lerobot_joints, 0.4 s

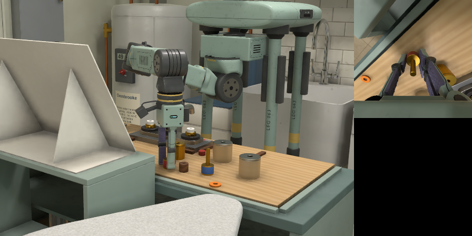R joints 25 108 -90 82 -73 93 98, 773 175 35, 0 0 -100, -64 -77 0, 29. Torso joints 573. Camera 1732 893 412, -79 -57 -22, -59 81 2
{"j1.pos": 24.6, "j2.pos": 107.8, "j3.pos": -89.6, "j4.pos": 81.8, "j5.pos": -72.6, "j6.pos": 92.8, "j7.pos": 97.6, "grip.pos": 24, "t1.pos": 573.2}

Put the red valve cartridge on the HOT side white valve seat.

{"j1.pos": 25.3, "j2.pos": 110.8, "j3.pos": -87.0, "j4.pos": 81.3, "j5.pos": -69.9, "j6.pos": 95.7, "j7.pos": 97.4, "grip.pos": 16, "t1.pos": 573.3}
